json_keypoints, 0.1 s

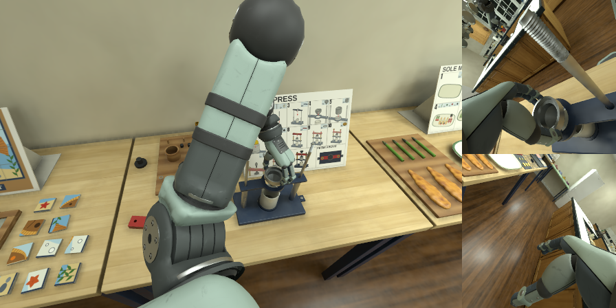R 444 -221 1112, 0 0 -100, 91 -42 0, 81, tips 13 -8 103, 20 86 105, 5 88 106, -9 34 55. L 352 343 1024, 1 -1 -100, -26 97 -1, 54, tips 13 -4 104, 20 -70 105, 5 -70 105, -8 -36 46. Base. Head 65 46. Camera 87 74 1483, 29 63 -72, 91 -42 0
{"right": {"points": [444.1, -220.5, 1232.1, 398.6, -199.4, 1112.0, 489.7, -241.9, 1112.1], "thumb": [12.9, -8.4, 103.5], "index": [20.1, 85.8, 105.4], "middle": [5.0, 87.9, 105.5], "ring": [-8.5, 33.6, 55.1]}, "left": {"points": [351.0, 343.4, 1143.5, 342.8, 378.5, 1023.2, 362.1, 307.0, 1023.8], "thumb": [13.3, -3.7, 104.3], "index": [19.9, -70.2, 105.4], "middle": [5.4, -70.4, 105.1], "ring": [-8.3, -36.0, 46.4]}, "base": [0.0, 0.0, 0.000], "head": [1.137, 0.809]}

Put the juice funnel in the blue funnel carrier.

{"right": {"points": [444.0, -220.3, 1232.1, 398.5, -199.2, 1112.0, 489.7, -241.8, 1112.1], "thumb": [12.8, -8.4, 103.5], "index": [20.1, 87.5, 105.5], "middle": [4.9, 88.0, 105.5], "ring": [-8.5, 33.4, 55.0]}, "left": {"points": [350.2, 343.5, 1134.7, 344.3, 371.2, 1014.4, 359.7, 314.0, 1015.0], "thumb": [13.4, -15.8, 104.2], "index": [19.2, -64.4, 104.6], "middle": [5.3, -65.5, 104.3], "ring": [-8.2, -35.5, 46.8]}, "base": [-0.1, 0.2, 0.000]}
